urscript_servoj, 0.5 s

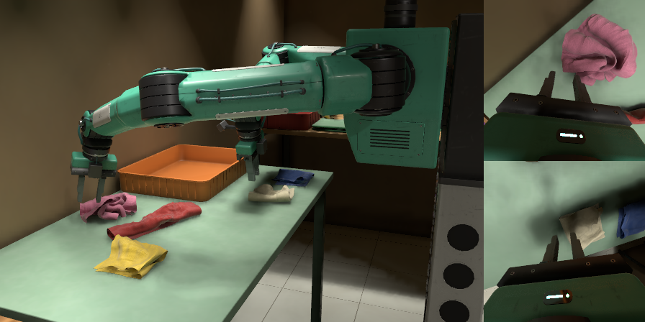R joints 92 19 -109 115 -94 87 -83, 439 -60 96, 0 -25 -97, -1 -97 25, 24. L joints 87 26 -105 60 86 -62 -9, 805 226 74, 26 0 -97, -69 -70 -19, 37. Torso joints 643. Base. Camera -22 1191 489, 36 -90 -26, -93 -37 -1
servoj([1.6133, 0.3256, -1.9038, 2.0030, -1.6452, 1.5193, -1.4536]) # right
rq_move(198) # right
servoj([1.5117, 0.4479, -1.8286, 1.0402, 1.5011, -1.0843, -0.1496]) # left
rq_move(169) # left
set_torso([0.643])
set_base([0.000, 0.000, 0.0000])

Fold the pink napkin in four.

servoj([1.4844, 0.3948, -1.7933, 0.9191, 1.5587, -1.1565, -0.5750]) # left
rq_move(158) # left
set_base([0.000, 0.000, 0.0005])
